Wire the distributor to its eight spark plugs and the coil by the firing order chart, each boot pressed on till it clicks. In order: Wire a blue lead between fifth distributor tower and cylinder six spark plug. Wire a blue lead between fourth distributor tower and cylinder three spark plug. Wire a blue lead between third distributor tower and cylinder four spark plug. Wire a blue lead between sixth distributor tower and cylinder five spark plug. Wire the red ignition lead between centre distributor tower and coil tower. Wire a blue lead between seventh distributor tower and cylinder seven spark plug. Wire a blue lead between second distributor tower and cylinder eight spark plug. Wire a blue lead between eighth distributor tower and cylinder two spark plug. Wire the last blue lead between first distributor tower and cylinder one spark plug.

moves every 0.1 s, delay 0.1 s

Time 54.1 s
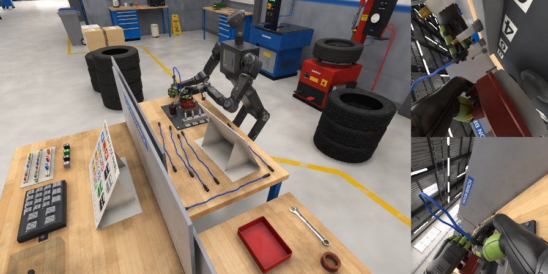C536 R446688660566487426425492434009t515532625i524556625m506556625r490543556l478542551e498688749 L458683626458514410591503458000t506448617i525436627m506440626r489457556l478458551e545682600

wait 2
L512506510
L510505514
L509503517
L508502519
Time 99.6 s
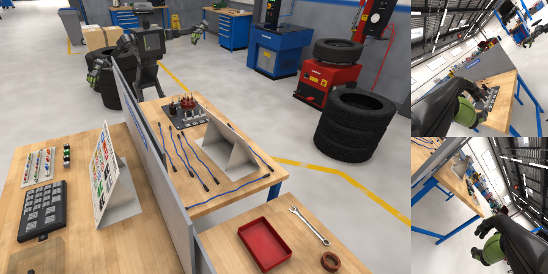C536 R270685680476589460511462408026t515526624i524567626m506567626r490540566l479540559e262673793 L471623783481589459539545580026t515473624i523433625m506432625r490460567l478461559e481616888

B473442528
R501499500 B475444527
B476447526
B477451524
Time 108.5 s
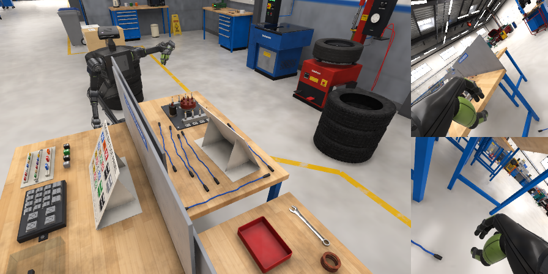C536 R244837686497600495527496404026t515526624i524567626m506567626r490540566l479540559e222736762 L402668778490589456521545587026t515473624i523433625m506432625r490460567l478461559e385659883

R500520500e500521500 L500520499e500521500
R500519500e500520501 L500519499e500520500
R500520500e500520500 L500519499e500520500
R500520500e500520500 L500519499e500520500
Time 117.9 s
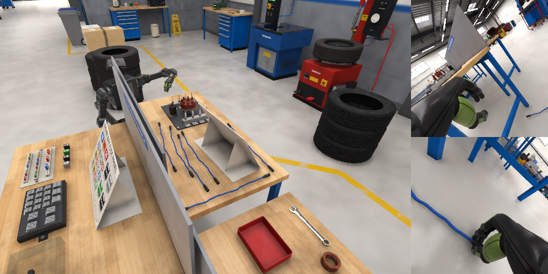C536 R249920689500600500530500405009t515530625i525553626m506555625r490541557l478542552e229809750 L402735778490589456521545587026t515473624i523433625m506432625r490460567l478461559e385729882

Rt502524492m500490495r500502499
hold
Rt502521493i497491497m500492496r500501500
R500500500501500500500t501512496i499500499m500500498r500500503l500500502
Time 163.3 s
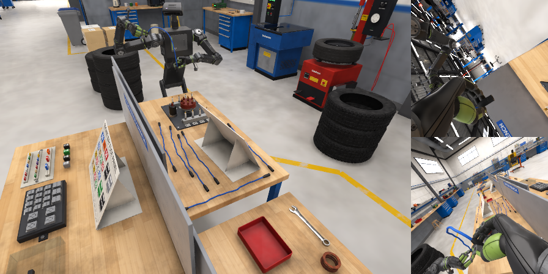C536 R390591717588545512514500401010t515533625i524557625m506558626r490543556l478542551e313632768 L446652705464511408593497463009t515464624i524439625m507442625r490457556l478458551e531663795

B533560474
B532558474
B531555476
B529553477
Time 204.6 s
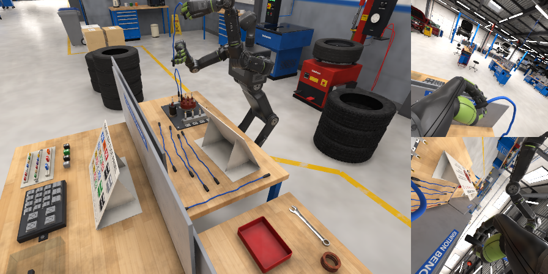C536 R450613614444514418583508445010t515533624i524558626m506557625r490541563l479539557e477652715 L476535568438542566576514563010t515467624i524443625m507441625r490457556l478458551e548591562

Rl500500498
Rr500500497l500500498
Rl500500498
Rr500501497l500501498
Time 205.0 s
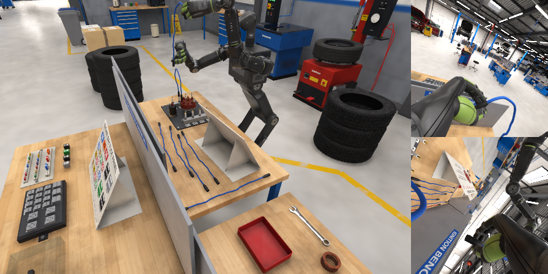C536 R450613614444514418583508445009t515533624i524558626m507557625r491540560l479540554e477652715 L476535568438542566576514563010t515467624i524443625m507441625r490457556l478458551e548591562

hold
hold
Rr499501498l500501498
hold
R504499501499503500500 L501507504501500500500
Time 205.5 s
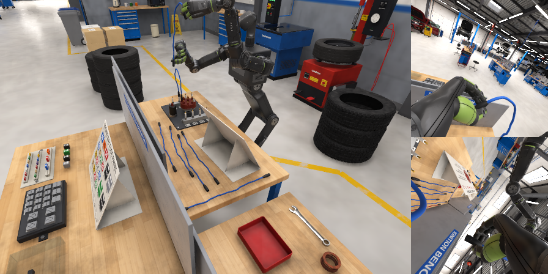C536 R450613614444514418583508445009t515533624i524558626m507557625r490542556l478541551e477652715 L476535568438542566576514563010t515467624i524443625m507441625r490457556l478458551e548591562

R508500501499507499500 L501520507503500501500
R512500502499511499500 L500532510504499502500
R515499502498514500500 L500538512505499503500e496549488
R517500502498516500500 L500544514506499504500
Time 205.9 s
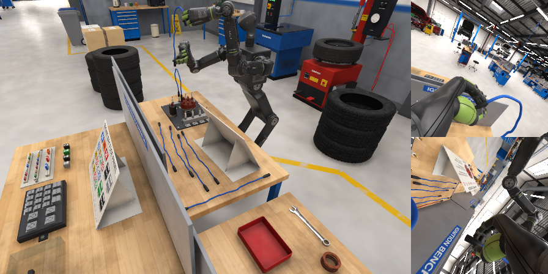C536 R452614615436513424577507437009t515533624i524558626m507557625r490542556l478542551e478654716 L476543571437539567576513564010t515467624i524443625m507441625r490457556l478458551e546601559

R519500502497517500500 L500549516507499504500
R519500502497518499500 L500552516507500503500
R518499502497519499500 L500551517507500503500
R517500502497519499500e508512470 L500551517507499504500
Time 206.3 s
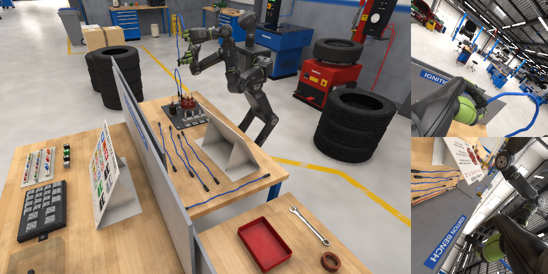C536 R460614616417511445556504417009t515533624i524558626m507557625r490542556l478542551e480657714 L475566578433528569574510567010t515467624i524443625m507441625r490457556l478458551e546626556

R517499502497519500500 L499553517507499504500
R517499502498519500500 L501552516506499503500
R517500502498519499500e506499468 L504552515505499503500
R516504501497518499500e503495476 L508551514505499503500
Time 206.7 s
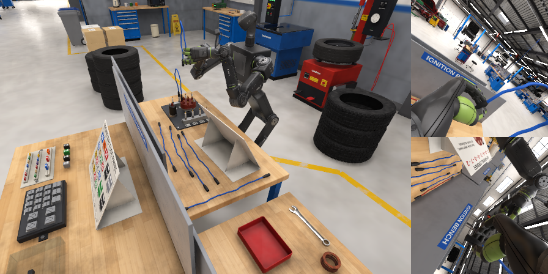C536 R466614618405510469531501405009t515533624i524558626m506557625r490542556l478542551e483661701 L474589584431517570572507569010t515467624i524443625m507441625r490457556l478458551e551652560

R515510501497517500500e500493484 L511551512505500502500
R513519501498515500500e500496491 L515550511504500502500
R511526501498513500500e506505493 L519550509503499502500
R509536500499511499500t500519493r500501500e512517498 L521550508503499502500
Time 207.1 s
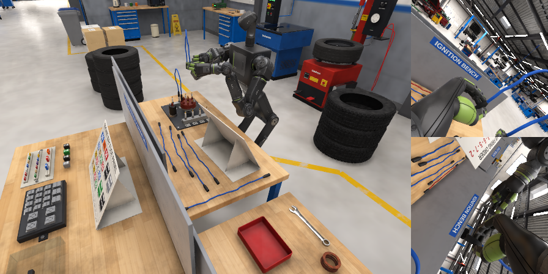C536 R472620619401509492507497400009t515533624i524558626m506557625r490542556l478542551e484659693 L479610589429510570571506571010t515467624i524443625m507441625r490457556l478458551e564674568

R508546499499510499500e517525503 L521550508503500501500
R506550499499509500500 L521550508503500501500t503480493i498509497m499509496
R505550499499507500500 L521550508503499502500
R502548500499506500500 L522550508503499502500
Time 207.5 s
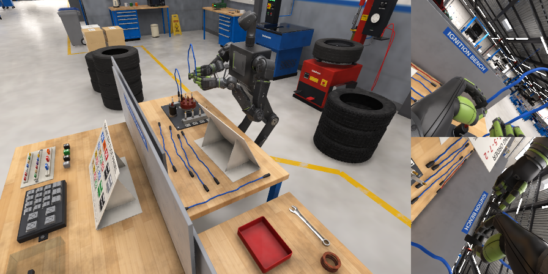C536 R475637619401509505494495400009t515533624i524558626m507557625r490543556l478542551e490669694 L487629591429506570570504571010t515467624i524443625m507441625r490457556l478458551e585690580

R497543501500506500500 L522550508503500501500
R491536501500504500500e506510514 L519549508503500501500
R485530502500503499500e505508516 L515547509502499501500
R480524504e504507517 L509542511502499501500
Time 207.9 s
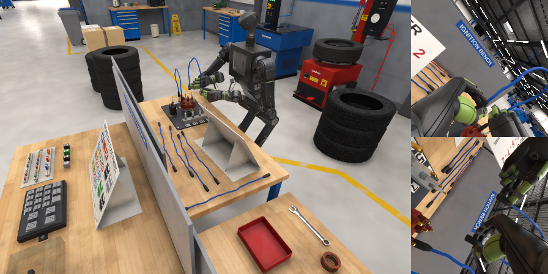C536 R474656619401509513486494401009t515533624i524558626m507557625r490543556l478542551e496677699 L496651594428501570570503572010t516466624i524442625m507441625r490457556l478458551e610695591

R478519505 L504537513
R480514505 L498531514
R483511503 L493526514500500500500
R487508503 L490520513
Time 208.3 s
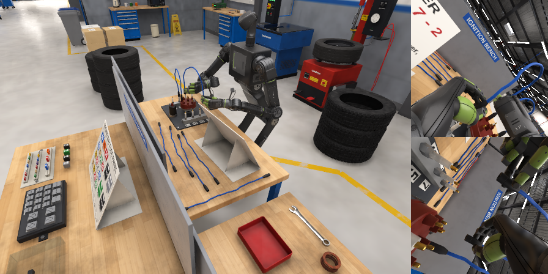C536 R465665620402510515485494401009t515533624i524557626m507557625r490543556l478542551e497678706 L498667599428498569569502572010t516466624i524442625m507441625r490457556l478458551e621693595

R492505502 L490515512
R496502502 L493510509
L496505506
L498502504
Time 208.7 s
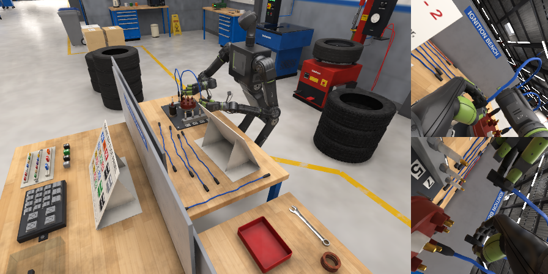C536 R461668621402510515485494401009t515533624i524557626m507557625r490543556l478542551e496678709 L493675603428498569569502572010t516466624i524442625m507441625r490457556l478458551e619694596

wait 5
L500499501
hold
hold
R502506502 L499504500499500501500
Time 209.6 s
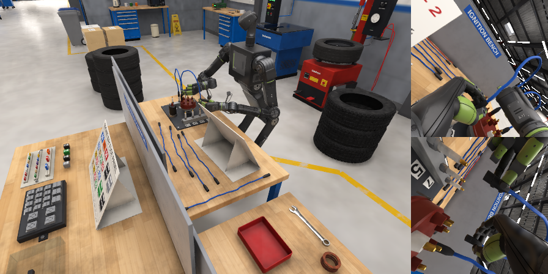C536 R461668621402510515485494401009t515533624i524557626m507557625r490543556l478542551e496678709 L493675604428498569569502572010t516466624i524442625m507441625r490457556l478458551e618695597

R502514504 L497509499498500501500
R502518505501500500500 L497512498498500501500
R502517504 L497512498498500501500
R502513503 L499509499
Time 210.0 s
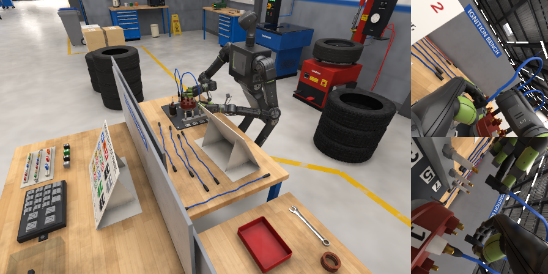C536 R462674622402510515485495401009t515533624i524557626m507557625r490543556l478542551e498680711 L491680603428498569569504572010t516466624i524442625m507441625r490457556l478458551e618693592

R501507502 L501504501
L501501501
hold
hold
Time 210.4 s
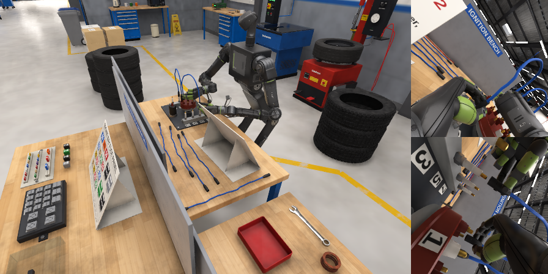C536 R462677623402510514485495401009t515533624i524557626m507557625r490543556l478542551e499681712 L491682603428499569569505572010t516466624i524442625m507441625r490457556l478458551e618692587

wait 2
R501501501501500500500 L501500502t501481493
R501502501 L501501502501500499500
R501502501 L501502502
R501502501 L500502501
R500503501 L500503501
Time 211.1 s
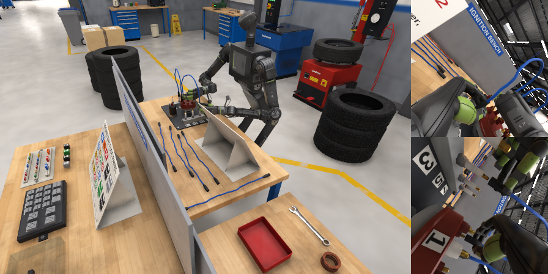C536 R462678623402510515485496401009t515533624i524557626m507557625r490543556l478542551e499681712 L491683603427499569569503573010t516466624i524442625m507441625r490457556l478458551e618692588

R500503501t502519494i499491497 L501503501
R501502501 L501503501
R501502501 L501502501
R501502501 L501502501
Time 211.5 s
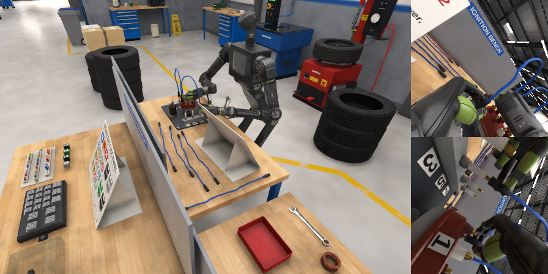C536 R462679623402510515485496401009t515533624i524557626m507557625r490543556l478542551e499681713 L491684603427499569569504573010t516466624i524442625m507441625r490457556l478458551e618691586

hold
hold
hold
R500503502t503523491i497489496m499490495
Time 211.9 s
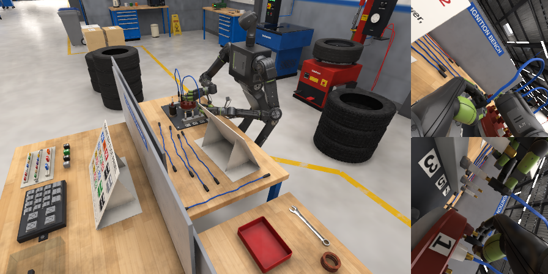C536 R462679623401509514485496401009t514533624i525557626m507557625r490543556l478542551e500681713 L491684603427498569569504573010t516466624i524442625m507441625r490457556l478458551e618691585

R499504502500500499500t505534484i496483493m499484492l500500501e498498501
R499505502t505537482i496482492m499483491
R500505502t506537481i496480491m497481490
R500507503t506537481
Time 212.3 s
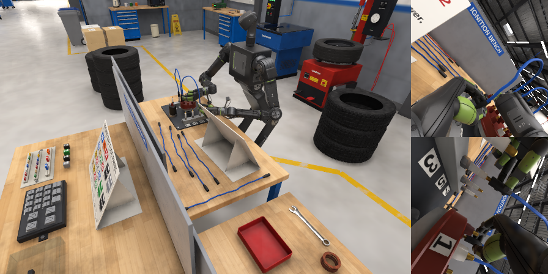C536 R462680623401510514485495401008t514534624i525557626m507557625r490543556l478542551e499681713 L491684603427498569569504573010t516466624i524442625m507441625r490457556l478458551e618691585

R499508504t507538481i493480491l501500499
R499511507i490481492m499479489
R499513508
R499513507i495478490
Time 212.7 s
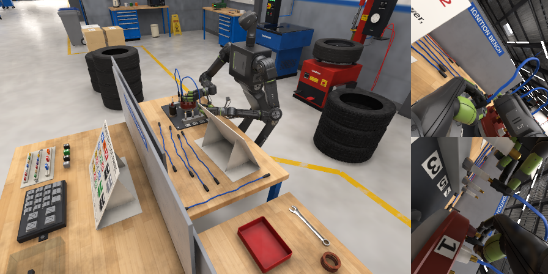C536 R462681623401509514486495401008t511534624i524557626m506557626r490543556l478542551e499681714 L491684603427498569569504573010t516466624i524442625m507441625r490457556l478458551e618691585

R498513506
R497513505502501498500
hold
R497513508
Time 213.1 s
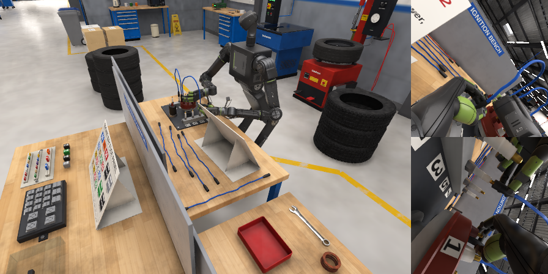C536 R462682623401509513486493401007t510535623i529556626m506558627r490543556l478542551e500681715 L492684603427498569569504573010t516466624i524442625m507441625r490457556l478458551e618691585

Ri491480491
hold
hold
Ri501475489 Lm499510495
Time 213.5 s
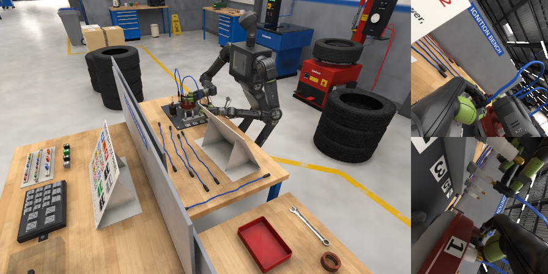C536 R462683624401509513486494401008t507535623i518559626m506558627r490543556l478542551e500682715 L491684603427498569569504573010t516466624i524442625m507441625r490457556l478458551e618691585

hold
hold
hold
hold
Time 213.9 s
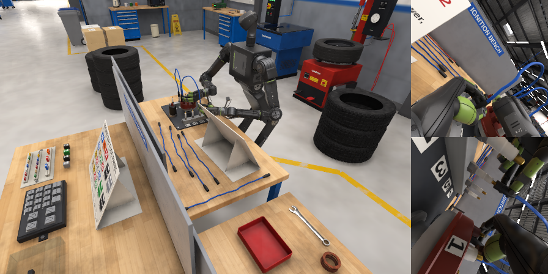C536 R462683624401509513486494401008t509535623i523558627m507558627r490543556l478542551e500682715 L491684603427498569569504573010t516466624i524442625m507441625r490457556l478458551e618691585

R496509505
R495508505
R495509505
R495509506
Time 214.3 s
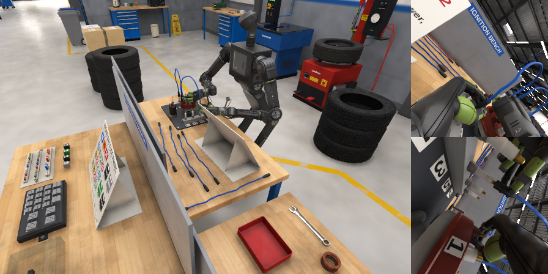C536 R462683623401509513486494401008t508535623i523558626m507558627r490543556l478542551e500682715 L491684603427498569569504573010t516466624i524442625m507441625r490457556l478458551e618691585

hold
R495509507
hold
hold
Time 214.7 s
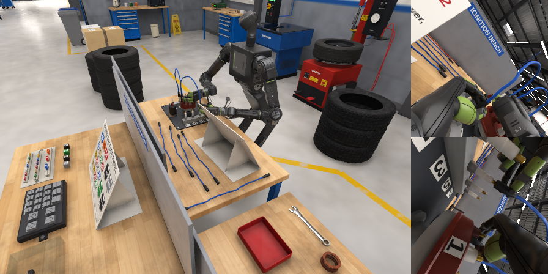C536 R462683623401509513486494401008t508535623i523558626m507558627r490543556l478542551e500681715 L491684603427498569569504573010t516466624i524442625m507441625r490457556l478458551e618691585

R495510506t512538481m498477487
R495511506t512538480
R495512506
hold
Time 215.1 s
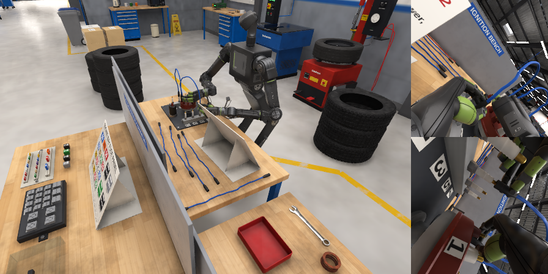C536 R462683623401509513486494401007t507536623i523558626m506558627r490543556l478542551e500682715 L491684603427498569569504573010t516466624i524442625m507441625r490457556l478458551e618691585

R496512506
hold
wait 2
R497512506
R498512506
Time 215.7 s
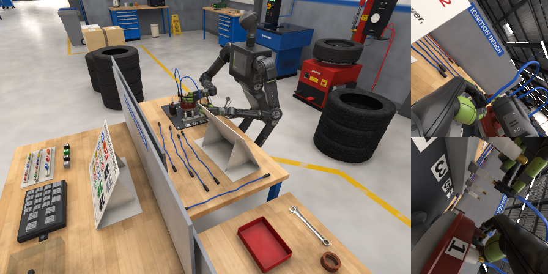C536 R462683623401509513486494401007t506536623i523558626m506559627r490543556l478542551e500682715 L491684603427498569569504573010t516466624i524442625m507441625r490457556l478458551e618691585

hold
R498512505
hold
hold
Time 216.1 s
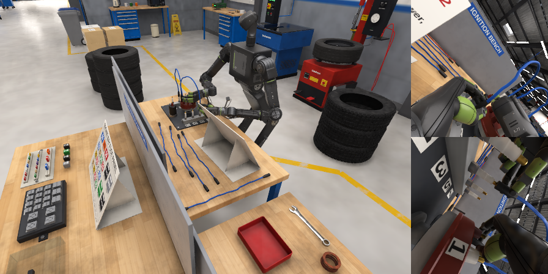C536 R462683623401509513486494401007t506536623i523558626m506559627r490543556l478542551e500682715 L491684603427498569569504573010t516466624i524442625m507441625r490457556l478458551e618691585

hold
R498511506
R499511506
R500511505
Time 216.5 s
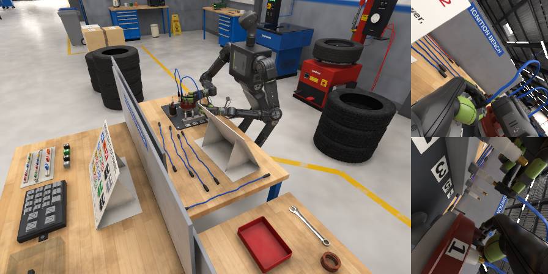C536 R462683623401509513486494401007t506536623i524557626m506559627r490543556l478542551e500682715 L491684603427498569569504573010t516466624i524442625m507441625r490457556l478458551e618691585

R500511505
hold
hold
R500511505
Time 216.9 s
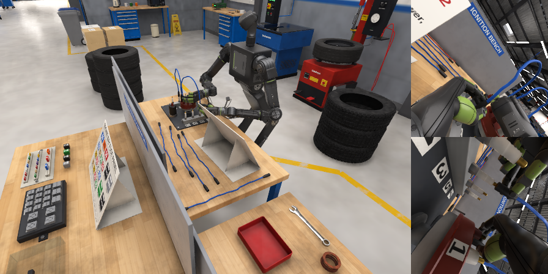C536 R462683623401509514486494401007t505536622i524557626m505559627r490543556l478542551e500682714 L491684603427498569569504573010t516466624i524442625m507441625r490457556l478458551e618691585

R500512506t515539479i495476488m499475485
R500513506
R500513506
Rt515540478i495475488
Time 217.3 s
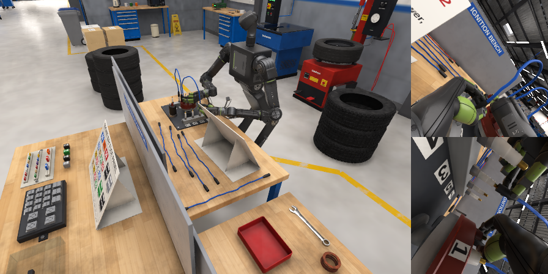C536 R463684623401509513486494401007t505537622i524557626m506559627r490543556l478542551e501682715 L491684603427498569569504573010t516466624i524442625m507441625r490457556l478458551e618691585

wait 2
R499508505t508522492i498487495m499486494 Lt502472488i497514495m498515492r500500501l501500501
R499506503t500499500i500499500m500499500 Lt503465482i496518492m498519489
R499503502t500498500i500502500m500502500 L500504503t503464482
R499500501t501496500i499504500m500503500 L501507504i495519492m499520489r500500499
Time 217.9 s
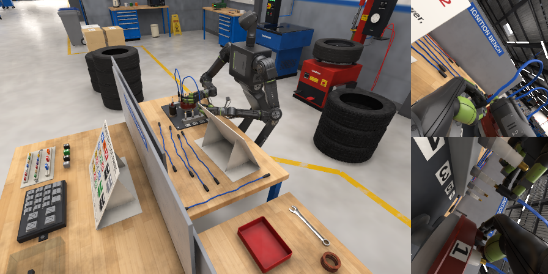C536 R463685623401509514486495401008t504536622i524558627m506560628r490543556l478542551e501682714 L491684603427498569569504573009t516466624i525442626m506441625r490457556l478458551e618691585

R498496500t504490501i500510499m500509499r500499502l500499501 L502509504t504464482l500500499
R499495499t508489501i500511498m500509497r500497503l500498505 L503511505
R500496499t508494501i500506499m500504498r500498506l500499504 L503512506
Rt506499501i500501500r500499504l501498504 L504514507
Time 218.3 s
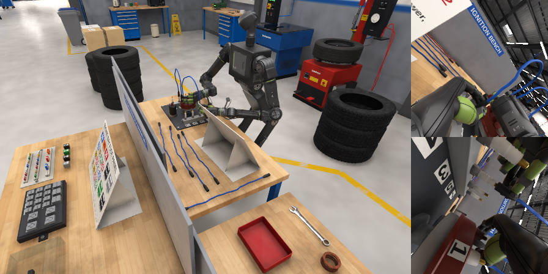C536 R462684623402510515485496401026t508527623i524567626m506569626r490541558l478540552e501682713 L491685603427497568568505573009t517465624i521441626m508441625r490457556l478458551e618690583

Ri500498500m500498500l501499504 Li499522490m496519490
Rr500500502l501500504
Rt501501500i500499500r500500502
Rr500500502
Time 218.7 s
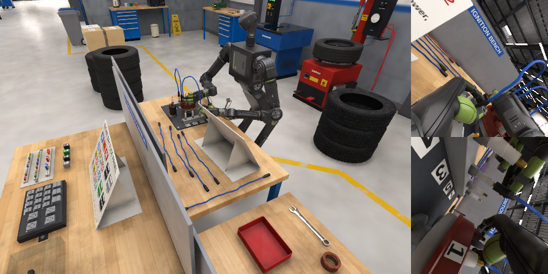C536 R462684622402510515485496401027t514526624i524568625m506568625r490540562l479539558e501682713 L492686603427497568568505573009t518465624i521441626m511440626r490457556l478458551e618689582

Rr500500502l500500501
Rr500500502
Rr500500502
R499500502
hold
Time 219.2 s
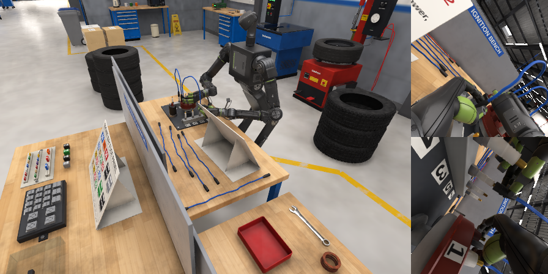C536 R462684622402510515485496401026t515526624i524567625m506568625r490540566l479539560e501682713 L492686603427497568568505573009t518464624i520441626m510440626r490457556l478458551e618689582

hold
hold
L501511505
L499511505
L499512505
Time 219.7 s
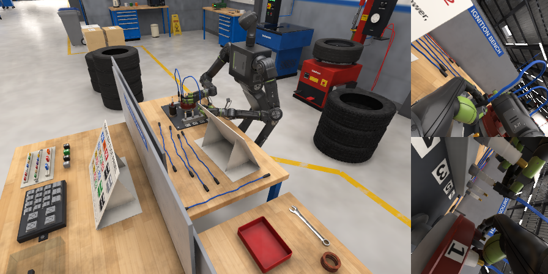C536 R462684623402510515485496401026t515527624i524567625m506568625r490540566l479539560e501682713 L492686603427497568568505573009t518464624i520441626m510440626r490457556l478458551e618689581

Rt501499501 L499512504
hold
hold
Rt501499500 L500508505
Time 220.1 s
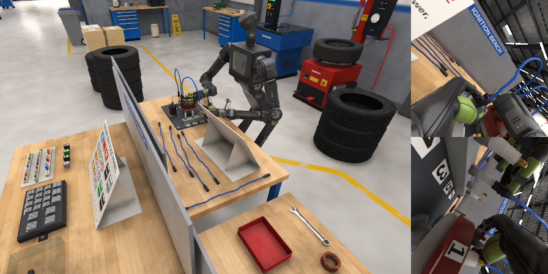C536 R462684623402510515485496401026t515526625i524567625m506568625r490540566l479539560e501682713 L491687603427497568568505573009t519465624i520441626m509440625r490457556l478458551e617689581

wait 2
L500507505t500481493i500512496m497510496
L500506504t500499500i500499500m500501500
L500504504t500502500i499498500m501498500
L500502503t499504500i499496500m501496500
